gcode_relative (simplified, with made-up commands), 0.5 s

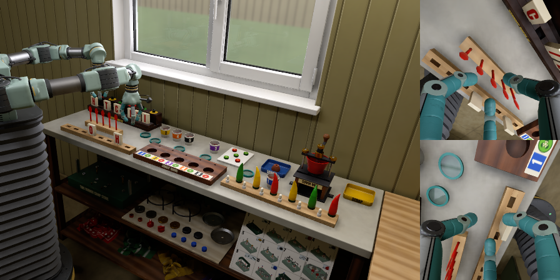R 621 -92 148, 0 0 -100, -99 -12 0, 43, tips 0 -30 147, 25 15 146, -25 15 147. L 596 216 187, 0 -1 -100, 99 11 0, 43, tips 0 30 146, 25 -14 146, -25 -15 146. Base. Camera -164 -1532 809, 61 67 -42, 76 -65 7

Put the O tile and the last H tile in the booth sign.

T1 G91 G1 X-3.7 Y-1.6 Z2.2 A0.0 B-0.2 C0.0 S42.7
T2 G91 G1 X-3.5 Y-1.8 Z2.7 A0.3 B-0.2 C0.1 S42.6
M100 (base) -0.9 -0.6 0.0
